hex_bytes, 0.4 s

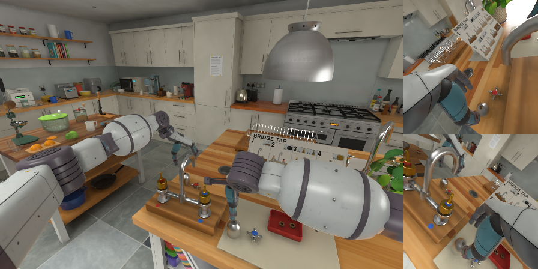R 109 479 498, 1 100 0, 15 0 99, 66, tips 21 15 153, 30 101 155, 6 101 155. L -90 479 816, 0 100 -1, -93 0 -36, 66, tips 21 -15 153, 30 -101 155, 5 -101 154. Base. Head 23 22. Camera 617, 0 38 93, 100 0 0

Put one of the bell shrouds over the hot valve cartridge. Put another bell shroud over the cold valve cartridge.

7987DB8657F58147A37148008008008008008008008008007FA7FD8B280080080071B800800800800800800800800800800800800800800
